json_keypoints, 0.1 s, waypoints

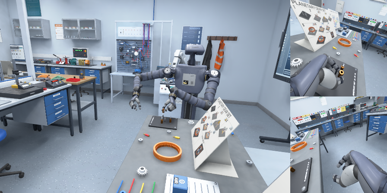R 583 -331 55, 36 68 -64, 89 -46 0, 12, tips 15 28 124, 15 66 126, 6 44 74, -10 41 66, -21 39 59. L 608 -94 90, 57 -50 -65, -66 -76 1, 4, tips 16 -33 124, 16 -58 125, 7 -45 63, -10 -43 56, -22 -42 51. Base. Camera 1823 246 562, -89 -37 -28, -39 92 3
{"right": {"points": [539.7, -412.6, 132.2, 568.3, -323.9, 55.0, 597.0, -338.9, 55.1], "thumb": [15.1, 27.7, 124.4], "index": [15.1, 66.4, 125.6], "middle": [6.5, 43.8, 74.1], "ring": [-10.0, 40.5, 66.3], "little": [-21.4, 38.8, 59.2]}, "left": {"points": [539.0, -33.7, 167.8, 599.7, -103.2, 90.2, 615.3, -85.1, 89.9], "thumb": [15.5, -32.7, 123.8], "index": [16.0, -58.3, 125.4], "middle": [6.7, -45.0, 62.8], "ring": [-10.1, -42.6, 55.9], "little": [-21.8, -41.7, 50.9]}, "base": [0.0, 0.0, 0.000]}

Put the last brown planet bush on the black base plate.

{"right": {"points": [539.9, -412.9, 133.0, 568.2, -324.5, 55.2, 596.9, -339.3, 55.5], "thumb": [15.2, 28.1, 124.4], "index": [14.9, 66.1, 125.5], "middle": [6.3, 43.2, 73.3], "little": [-21.3, 38.9, 59.1]}, "left": {"points": [540.9, -32.8, 160.2, 602.6, -100.9, 82.3, 615.7, -85.8, 82.1], "thumb": [16.1, -40.5, 121.6], "index": [17.2, -50.2, 122.8], "ring": [-10.6, -42.1, 56.3], "little": [-21.1, -40.9, 51.6]}, "base": [0.1, 0.0, 0.001]}
